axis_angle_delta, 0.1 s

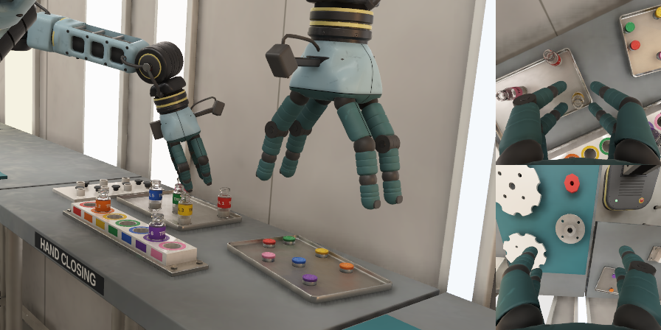R 316 -495 213, 0 0 -100, 0 100 0, 112, tips 19 -66 131, 19 66 131, -19 66 131, -19 -66 131. L 565 -6 94, 29 -17 -94, -50 -87 0, 32, tips 19 24 131, 19 -24 131, -19 -24 131, -19 24 132. Base. Camera -165 -859 332, 70 69 -18, 71 -70 7

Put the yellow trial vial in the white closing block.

right position: 0.0 0.0 0.0; rotation: -0.82 -0.57 -0.02 0.1
left position: 0.1 0.0 -0.3; rotation: 0.14 -0.95 0.28 0.2; gripper: 3.2; thumb: 0.0 0.0 0.0; index: 0.0 0.0 0.0; middle: 0.0 0.0 0.0; ring: 0.0 0.0 0.0
base: 0.0 0.0 0.0
